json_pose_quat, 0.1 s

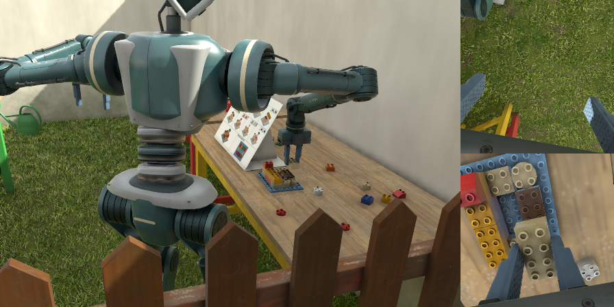R 424 -256 93, 0 1 -100, 58 -81 -1, 31. L 199 431 282, 0 0 -100, -1 100 0, 110. Base. Camera -900 -515 653, 87 33 -37, 36 -93 2
{"right": {"position": [0.424, -0.256, 0.093], "rotation": [0.006, -0.952, -0.305, -0.001], "gripper": 0.031}, "left": {"position": [0.199, 0.431, 0.282], "rotation": [0.002, 0.004, -1.000, -0.002], "gripper": 0.110}, "base": [0.000, 0.000, 0.000]}

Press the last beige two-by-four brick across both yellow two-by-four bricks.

{"right": {"position": [0.413, -0.210, 0.106], "rotation": [0.007, -0.952, -0.304, -0.001], "gripper": 0.000}, "left": {"position": [0.199, 0.432, 0.283]}}
